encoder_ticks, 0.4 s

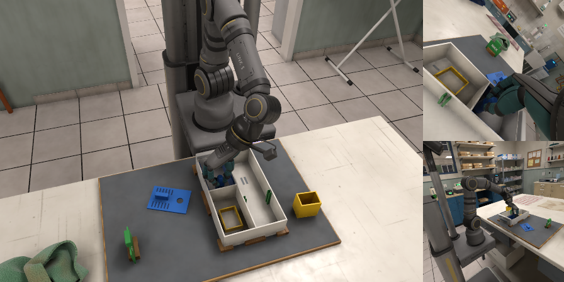R joints -14 0 -13 117 -38 66 109, 405 -93 929, 4 4 -100, 0 -100 -4, 7, tips 12 27 105, 18 47 105, 3 47 104. Torso joints 452. Base. Camera 878 -264 1592, -66 21 -72, 29 96 1
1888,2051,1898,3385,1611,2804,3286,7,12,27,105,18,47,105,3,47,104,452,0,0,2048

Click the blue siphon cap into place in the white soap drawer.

1888,2046,1899,3378,1618,2815,3275,0,12,32,103,18,47,104,4,45,103,452,0,0,2048
